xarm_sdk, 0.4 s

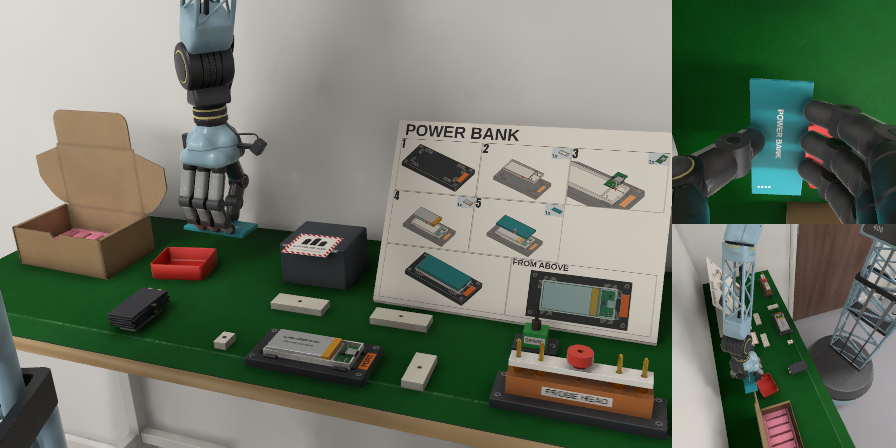R 726 -147 90, 1 0 -100, -91 42 -1, 31, tips 0 -29 176, 30 25 178, 0 25 178, -30 25 178. Camera -477 -400 540, 93 4 -37, 2 -100 -5
arm.set_servo_cartesian([726.5, -146.6, 90.2, -179.5, 0.3, -115.0])
arm.set_gripper_position(173)
arm.move_thumb(0.0, -29.2, 175.9)
arm.move_index(30.3, 25.2, 178.1)
arm.move_middle(0.0, 25.1, 178.2)
arm.move_ring(-30.3, 25.0, 178.2)

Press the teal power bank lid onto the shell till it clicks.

arm.set_servo_cartesian([629.7, -153.9, 91.6, -179.9, -0.1, -143.7])
arm.set_gripper_position(89)
arm.move_thumb(0.0, -21.3, 173.4)
arm.move_index(30.3, 21.0, 176.8)
arm.move_middle(0.0, 20.8, 176.8)
arm.move_ring(-30.3, 21.0, 177.2)
